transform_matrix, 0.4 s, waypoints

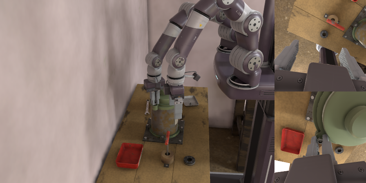R 445 93 970, 0 -1 -100, -91 -43 1, 12. L 346 320 1073, -1 0 -100, 21 -98 0, 94. Base. Camera 355 1351 1728, 12 -87 -48, -99 -11 -5
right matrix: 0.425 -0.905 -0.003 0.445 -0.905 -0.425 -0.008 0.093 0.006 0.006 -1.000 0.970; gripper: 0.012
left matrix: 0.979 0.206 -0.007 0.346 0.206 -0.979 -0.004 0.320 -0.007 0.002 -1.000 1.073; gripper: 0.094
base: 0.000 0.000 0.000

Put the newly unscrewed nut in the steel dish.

right matrix: 0.959 -0.285 -0.006 0.445 -0.285 -0.958 -0.005 0.093 -0.004 0.007 -1.000 0.970; gripper: 0.000
left matrix: 0.979 0.206 -0.007 0.346 0.206 -0.979 -0.004 0.320 -0.007 0.003 -1.000 1.073
